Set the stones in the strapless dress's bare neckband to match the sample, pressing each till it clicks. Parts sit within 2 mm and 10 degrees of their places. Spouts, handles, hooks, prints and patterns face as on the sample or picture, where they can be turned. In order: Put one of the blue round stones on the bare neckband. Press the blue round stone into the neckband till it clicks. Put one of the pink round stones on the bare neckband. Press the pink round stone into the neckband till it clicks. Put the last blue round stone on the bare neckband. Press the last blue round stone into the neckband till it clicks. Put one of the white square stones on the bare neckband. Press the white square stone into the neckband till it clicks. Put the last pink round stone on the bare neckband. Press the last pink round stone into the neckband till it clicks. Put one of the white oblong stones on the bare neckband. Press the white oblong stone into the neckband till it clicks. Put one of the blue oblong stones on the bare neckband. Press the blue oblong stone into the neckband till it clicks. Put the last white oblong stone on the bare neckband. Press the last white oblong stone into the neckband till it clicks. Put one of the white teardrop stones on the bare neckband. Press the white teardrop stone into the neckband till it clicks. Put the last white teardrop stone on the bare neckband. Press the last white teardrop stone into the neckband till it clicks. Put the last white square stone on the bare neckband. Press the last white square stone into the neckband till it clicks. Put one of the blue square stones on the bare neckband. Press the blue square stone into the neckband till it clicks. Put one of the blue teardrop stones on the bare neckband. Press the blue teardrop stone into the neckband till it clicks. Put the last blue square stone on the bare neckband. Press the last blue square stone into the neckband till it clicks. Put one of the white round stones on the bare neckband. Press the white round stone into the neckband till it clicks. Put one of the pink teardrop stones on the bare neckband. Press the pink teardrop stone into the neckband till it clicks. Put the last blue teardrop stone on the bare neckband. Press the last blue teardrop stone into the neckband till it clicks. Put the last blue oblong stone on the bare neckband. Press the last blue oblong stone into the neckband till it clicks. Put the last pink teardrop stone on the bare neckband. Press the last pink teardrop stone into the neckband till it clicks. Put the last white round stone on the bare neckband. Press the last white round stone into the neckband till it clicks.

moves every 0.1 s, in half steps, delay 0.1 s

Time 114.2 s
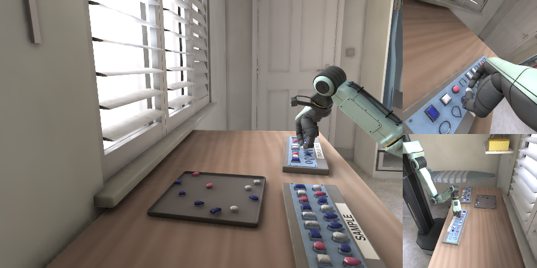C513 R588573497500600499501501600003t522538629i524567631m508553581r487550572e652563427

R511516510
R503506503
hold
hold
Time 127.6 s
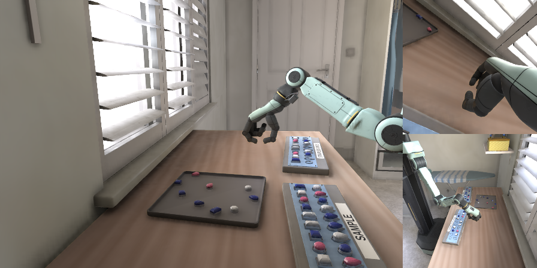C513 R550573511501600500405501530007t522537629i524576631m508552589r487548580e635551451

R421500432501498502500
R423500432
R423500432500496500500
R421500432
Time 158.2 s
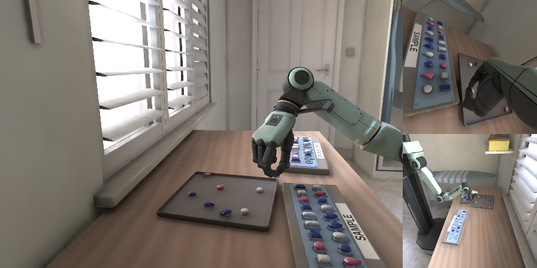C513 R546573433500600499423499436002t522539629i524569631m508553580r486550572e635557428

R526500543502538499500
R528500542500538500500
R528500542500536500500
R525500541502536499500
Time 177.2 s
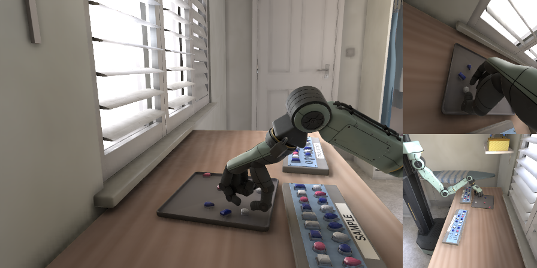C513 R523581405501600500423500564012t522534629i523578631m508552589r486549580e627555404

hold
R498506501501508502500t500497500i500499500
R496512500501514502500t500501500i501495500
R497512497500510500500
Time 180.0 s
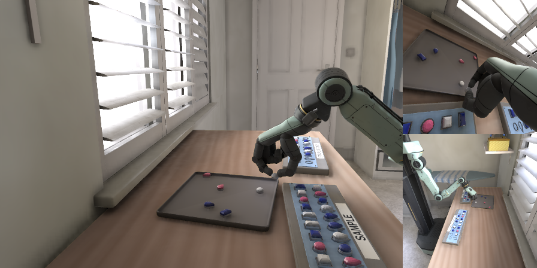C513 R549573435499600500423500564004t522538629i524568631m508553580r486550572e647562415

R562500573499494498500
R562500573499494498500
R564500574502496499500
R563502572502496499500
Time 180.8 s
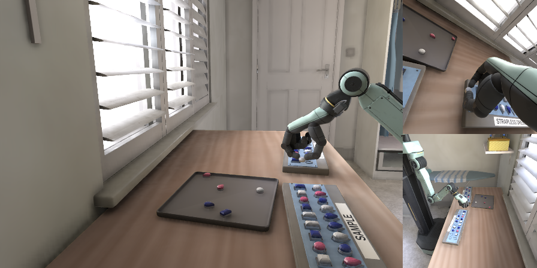C513 R575573465500600500418500558004t522538629i524568631m508553580r486550572e663565418

R539508544
R527514530501498497500
R517518519
R507512510
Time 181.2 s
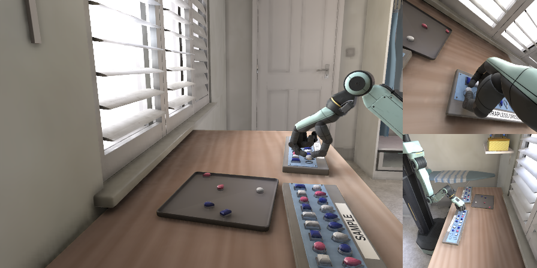C513 R583575474500600499417500556004t522538629i524568631m508553580r486550572e667565417

R502504504
Rt502504498
hold
R499502498t501503499i500497499
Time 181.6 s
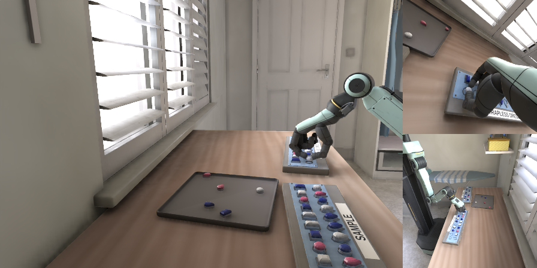C513 R583576475500600500417500556004t523538629i524568631m508553580r486550572e667565417

R500510500t499501500i500499500
R500516500t499500500i500501500
Rt499499500
R500500500t500498500i500502500
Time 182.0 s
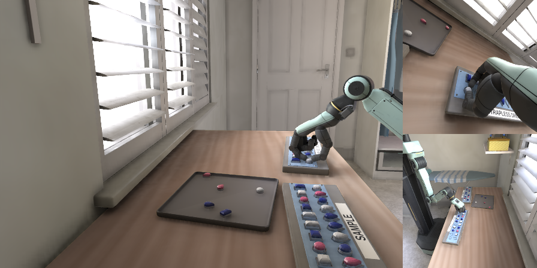C513 R583578475500600500417500556004t522537629i524568631m508553580r486550572e668565417

R500492500
R502484499t500498500i500502500
R502486499t500501500i499504500m500499504r500499503
Rt500502500m500499506r500499505
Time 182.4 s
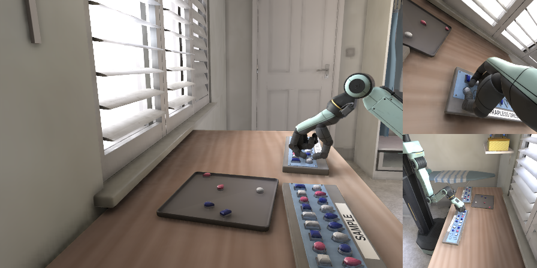C513 R583576475500600500417500556007t522536629i524571631m508553581r486549572e667565417

Rt500504500m500500507r500499506
Ri500500499m500500505r500500505
Ri500497499m500500504
R496500502501508502500t500504500i501496500r500500502
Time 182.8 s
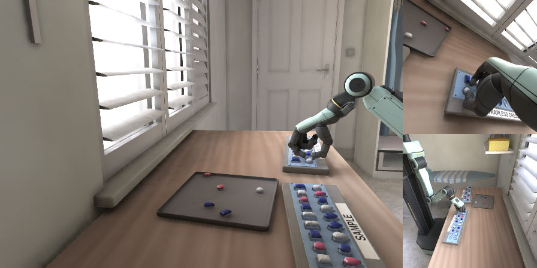C513 R583576475500600500417500556004t522539629i524573631m508552588r486549578e667565417

R495500502501514502500t500503498i500497498
R495502502500516500500t501511495i502490495m500500497r500500498
R494502505500518500500t500501500i500499500m499500500r500500501
R494502507500518500500t500502500i500498500r500500499
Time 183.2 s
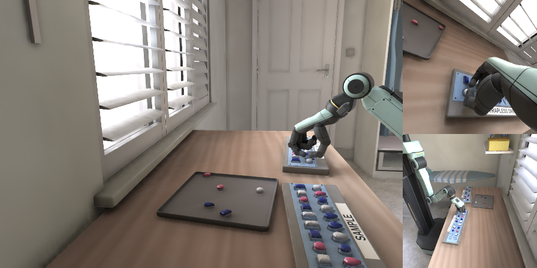C513 R582576475500600500423500564000t523546626i525566628m508552588r486549579e667565417

R496504506500516500500t501507497i501493497m500500498r500500498
R499518503500510500500t500498501i500502501m500500501r500500501
R501534497i499504502r500500501
R504542494r500500502
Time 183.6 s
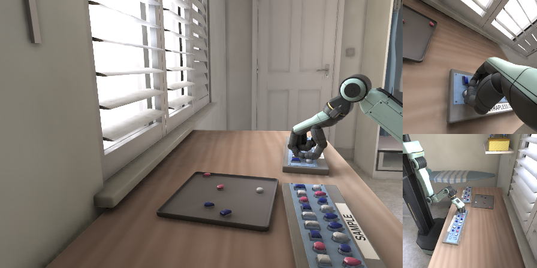C513 R581578476499600500430499571000t523549625i525565628m508552588r486548579e666565417

R506550493t500493506
R503548497t500491508
R501546497t500489511i500501501
Rt499487513
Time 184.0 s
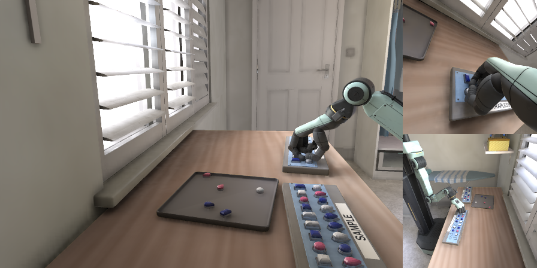C513 R582579476498600501430498571000t523551619i525569630m508552590r486549580e669565415

Rt499485515i500501502
R501540497t499478516i499505502
R501516497t499472517i498510502
R499490498t499468516i498512501
R491480491t500468513
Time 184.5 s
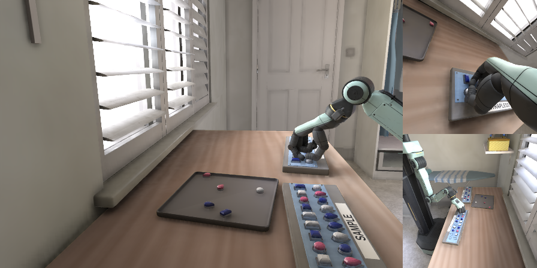C513 R581577476499600500430499572000t522545626i523575632m508552590r486549580e666565417

R481480482501496497500t500476506i500501499
R461482476502492499500t500499498
R441488472500492500500t500513494i501497499
R422494463500490500500t500516494
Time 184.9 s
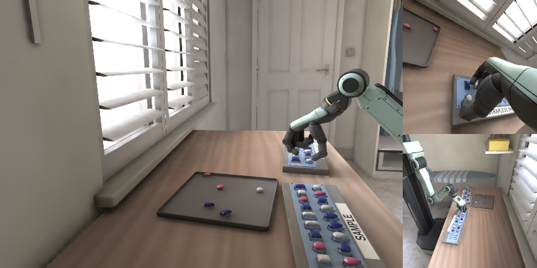C513 R575573472500600500428500569025t522521634i523579631m508552589r486549580e660565420

R409498453500488500500i500499500
R403498451501486502500t500505498
R403498451499486503500
R403500451498486501500
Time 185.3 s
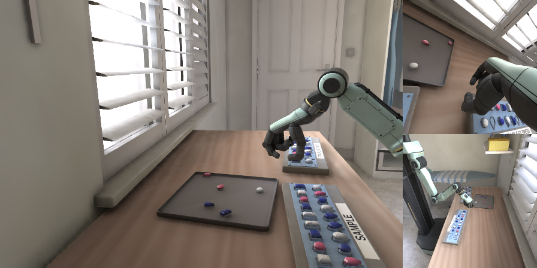C513 R558573463501600501422500563011t522535629i523578631m508552589r486549580e650563422

R404502453498486501500
R404502453499488503500
R403504451499488503500
R406508452501486502500
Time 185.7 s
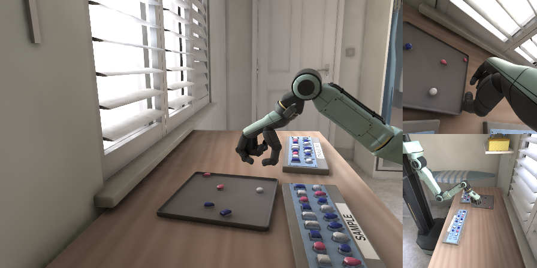C513 R537573453501600500417501555011t522535629i523578631m508552589r486549580e636559422

R410514457501488502500
R425518466499490503500
R441522472499492503500
R461528481499494503500
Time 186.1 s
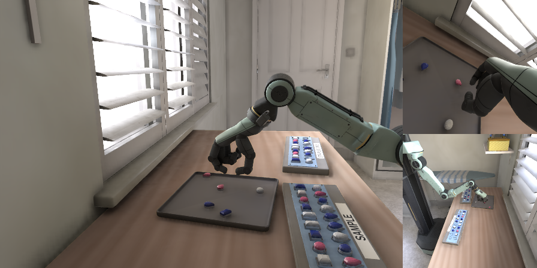C513 R516576442501600500412501547011t522535629i523578631m508552589r486549580e622552420

R475530489
R489520496
hold
hold
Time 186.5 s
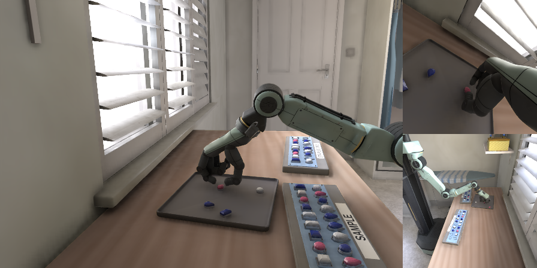C513 R511581440501600500411501545011t522535629i523578631m508552589r486549580e621551420

hold
hold
R497506499500494500500t500501500i500496500
R494512496501488502500t500502500i500495500
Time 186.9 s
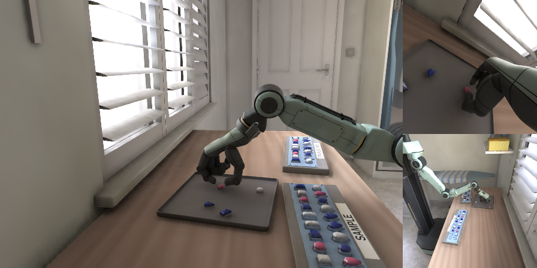C513 R511581440500600500411500545011t522535629i523578631m508552589r486549580e621551420

R494512496t500503500i501495500
R499510498500498500500t500503500i501494500
Rt500503500i501495500
Ri500495500
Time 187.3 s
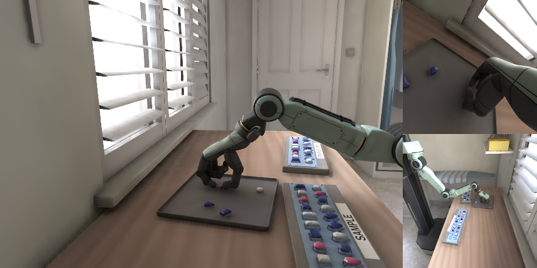C513 R510584439500600500408500540005t522538629i524572631m508552589r486549580e621552420

Rt500498500i500494500
Rt500499499i500498499
Rt501502498i501497497m500500497r500500497
Ri500499498m500500496r500500496
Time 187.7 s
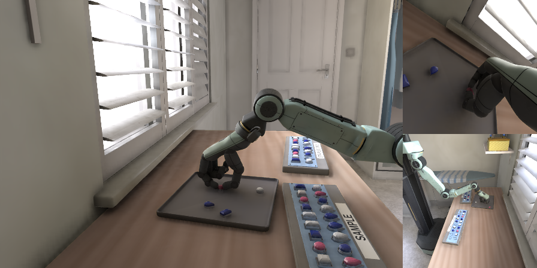C513 R510584439500600500408500540004t522537629i524568631m508552589r486549580e621552420

Rt500505499i500497499
Rm500500496r500500497
R500494500m500500496r500500497
R500488500r500500497
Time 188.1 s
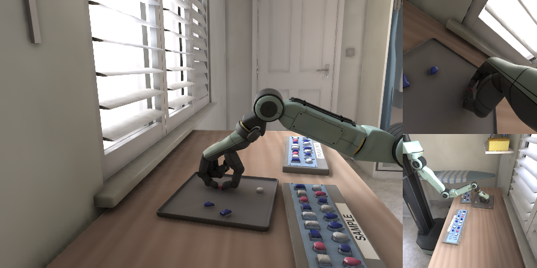C513 R510584439500600500408500540003t522538629i524568631m508552584r486549575e621552420

R498484501i501496498m500500497r500501497
R501480502
R510472507500504500500
R520466511500510500500
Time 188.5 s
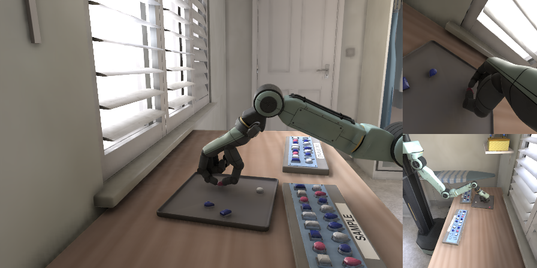C513 R510580439500600500409500540003t522538629i525568631m508552581r486550572e621551420

R535470519499516498500
R548478529499522498500
R563486537500528500500
R574490541500534500500
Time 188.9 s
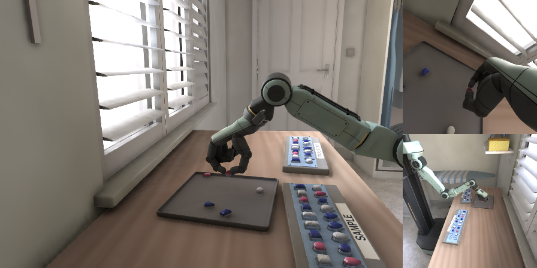C513 R519573445500600500415500553003t522538629i525568631m508552581r486550572e626554421

R579496543499536498500
R580500545501536497500
R580502547501538497500
R580500547501538497500
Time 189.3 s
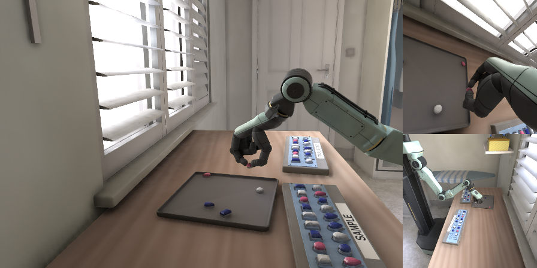C513 R534573453499600500430500571003t522538629i525568631m508552581r486550572e633557421

R580500545501536497500
R578500546499536498500
R578502546499538498500
R580502547501538497500
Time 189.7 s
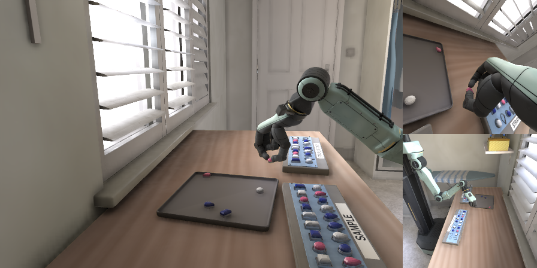C513 R554572465499600499456500590003t522538629i525568631m508552581r486550572e643561421

R580502547501536497500
R578500546501536497500
R577500544502536499500
R574502543502534499500
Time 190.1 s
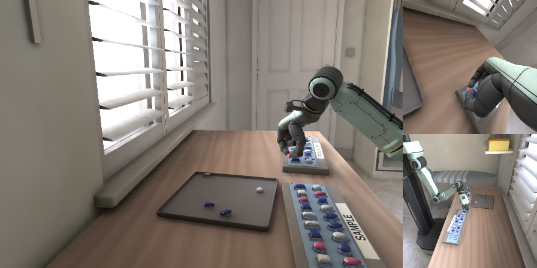C513 R571572475499600500482500598003t522538629i525568631m508552581r486550572e650563421

R562504536501530497500
R548508529501524497500
R533514520501516497500
R521518512499510498500
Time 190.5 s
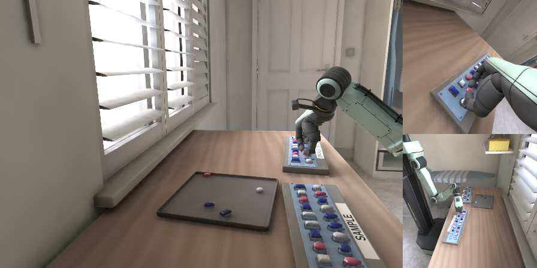C513 R584574482499600500502500600003t522538629i525568631m508552581r486550572e654564421

R510514507
hold
hold
hold
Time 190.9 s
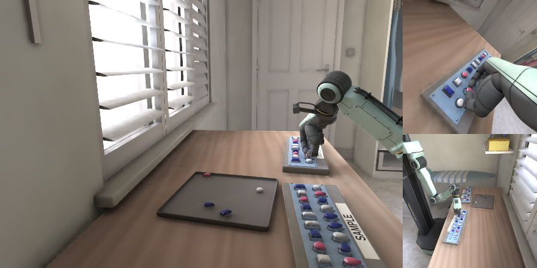C513 R586576483500600500505500600003t522538629i525568631m508552581r486550572e655564421

R499508498500508500500t501502499i500498499
R499516498500516500500t500501500i500499500
R497510499500512500500t500499500i500501500
R500500500
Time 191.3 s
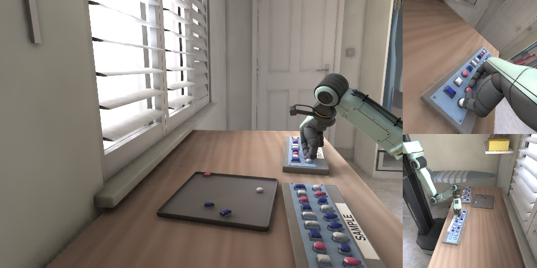C513 R586578483500600500513500599003t522538629i525568631m508552581r486550572e654563421

R505492498t500498500i500502500
R510484498t500498500i500502500
Rt500499500i499504500m500500502r500500502
R502496499t500501500m500500505r500499505
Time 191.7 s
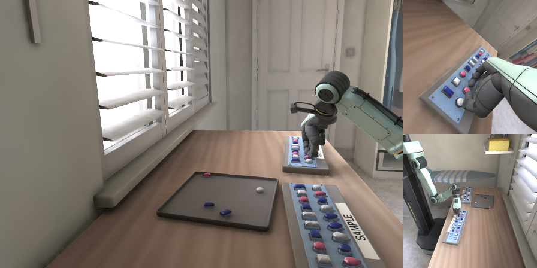C513 R587576483500600500513500599005t522537629i525570631m508552581r486550572e654564421

Rt500503500m500500507r500499506
Ri500501499m500500503r500499505
R498500501500498500500i500500499m500500503r500500503
R499500507500484500500m500500503r500500502
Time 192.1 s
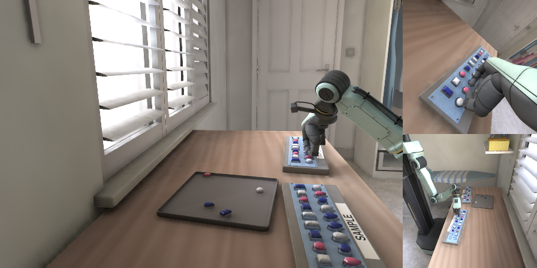C513 R587576482500600500513500599004t522539629i524573631m508552586r486548578e654564421

R498502514500468500500
R497502517500462500500
R496504515501464502500
R497518508501478502500
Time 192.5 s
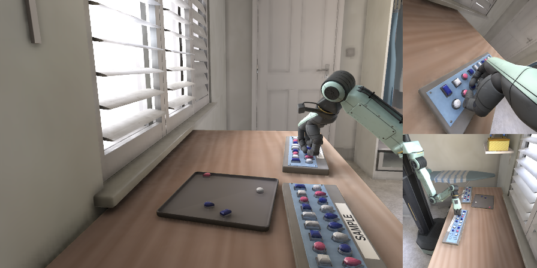C513 R586576486500600500486500599004t522539629i524573631m508552589r486549579e658564421

R500534500
R502546495t501500501
R503556497501500497500
R502552499
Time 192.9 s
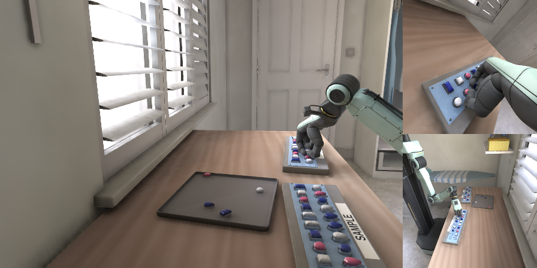C513 R586579485498600500482499598001t521543621i524573631m508552589r486549579e661564419

Rt502497509
Rt502495512
Rt502494513
R501540506t503489514i500504500
R501516506t503485515
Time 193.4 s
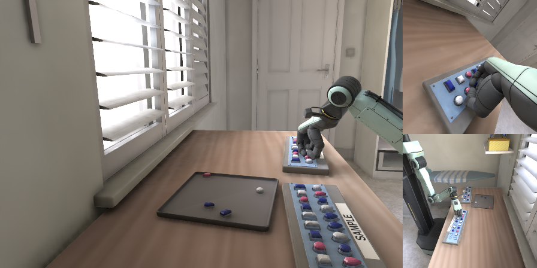C513 R586579484498600501482499598000t521544620i524573631m508552589r486549579e661565419

R499490503t503483516
R490482493t502482514
R480478480t501485509
R467484465500502500500t501491504
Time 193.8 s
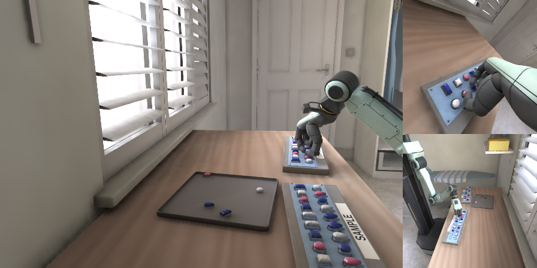C513 R585575485500600500483500599011t523535633i524577631m508552589r486549579e658565421

R452488458500504500500t498505494
R438494449500504500500t498509492
R426498439500504500500
R421500432500504500500
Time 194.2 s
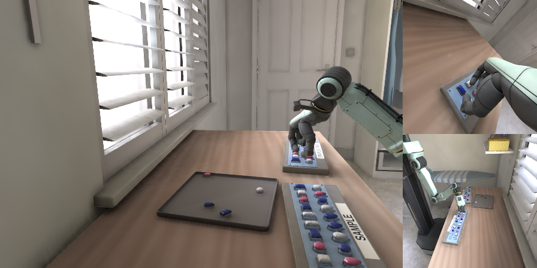C513 R573573474500600500485500599013t522532631i524577631m508552589r486549579e648562421

R421500432500504500500t500502499
R422500434
R422500434498502501500
R422500434498504501500
